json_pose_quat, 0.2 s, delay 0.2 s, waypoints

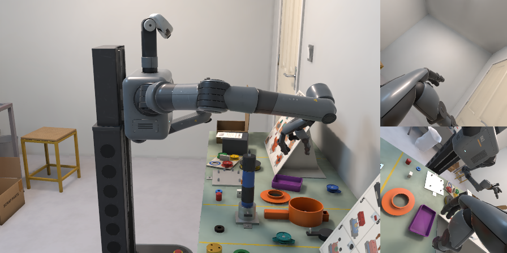R 586 -261 145, 27 14 -95, -79 59 -14, 56, tips 16 10 124, 27 83 125, 6 83 125, -13 40 67. L 330 474 247, 72 69 3, 66 -68 -31, 96, tips 17 13 122, 29 -106 123, 6 -107 125, -18 -107 121. Base. Camera 249 -1509 582, -2 96 -27, 100 3 0
{"right": {"position": [0.586, -0.261, 0.145], "rotation": [0.157, -0.453, 0.878, 0.000], "gripper": 0.056, "thumb": [0.016, 0.010, 0.124], "index": [0.027, 0.083, 0.125], "middle": [0.006, 0.083, 0.125], "ring": [-0.013, 0.040, 0.067]}, "left": {"position": [0.330, 0.474, 0.247], "rotation": [0.368, -0.681, -0.153, -0.615], "gripper": 0.096, "thumb": [0.017, 0.013, 0.122], "index": [0.029, -0.106, 0.123], "middle": [0.006, -0.107, 0.125], "ring": [-0.018, -0.107, 0.121]}, "base": [0.000, 0.000, 0.000]}

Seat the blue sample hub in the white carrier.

{"right": {"position": [0.621, -0.274, 0.133], "rotation": [0.116, -0.225, 0.967, -0.001], "index": [0.026, 0.083, 0.125], "ring": [-0.013, 0.040, 0.066]}}
